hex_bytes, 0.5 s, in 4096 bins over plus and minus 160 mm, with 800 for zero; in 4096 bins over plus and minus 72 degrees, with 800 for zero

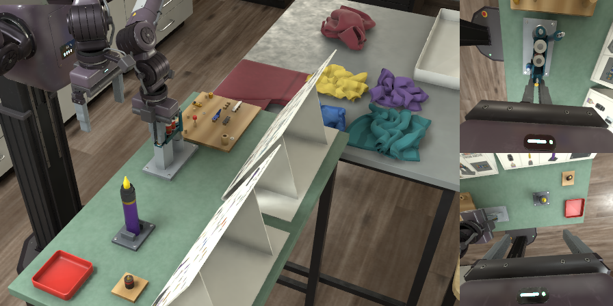R -270 719 1019, 0 100 0, -44 0 -90, 110. L -184 926 1195, 0 100 0, 90 0 -44, 9. Base. Camera 1047, 0 63 77, 100 0 0

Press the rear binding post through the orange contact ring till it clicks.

80080080080080080000080080A841800800800F69800800800
